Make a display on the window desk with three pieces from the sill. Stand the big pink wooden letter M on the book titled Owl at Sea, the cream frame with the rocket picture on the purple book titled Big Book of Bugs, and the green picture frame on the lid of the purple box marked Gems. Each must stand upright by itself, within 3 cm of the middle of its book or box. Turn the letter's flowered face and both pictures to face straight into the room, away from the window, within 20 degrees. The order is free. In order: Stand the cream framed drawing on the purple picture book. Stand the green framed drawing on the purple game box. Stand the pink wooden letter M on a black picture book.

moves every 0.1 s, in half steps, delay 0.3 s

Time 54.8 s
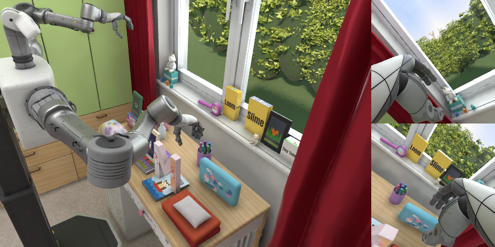C533 R508660470510599508581488558059t512513634i525588635m506588635r488589631e454600367 L418598643537587533436550442060t512487634i525412635m507411635r489411632e293575621

hold
hold
hold
R496500499500502500500
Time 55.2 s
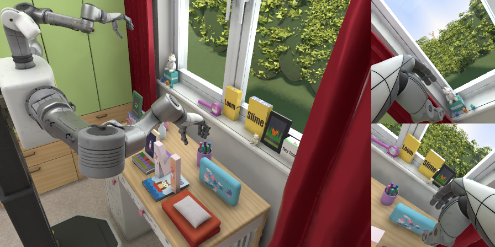C533 R511658468511599508581486556059t512513634i525588635m506588635r488589631e453597367 L418599643537587533436550442060t512487634i525412635m507411635r489411632e293575621

R496500497
hold
hold
hold
hold
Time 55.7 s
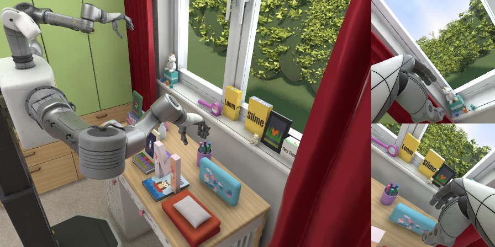C533 R511658468511599508582486556059t512513634i525588635m506588635r488589631e453597367 L418599643537587533436550442060t512487634i525412635m507411635r489411632e293575621

hold
hold
hold
hold
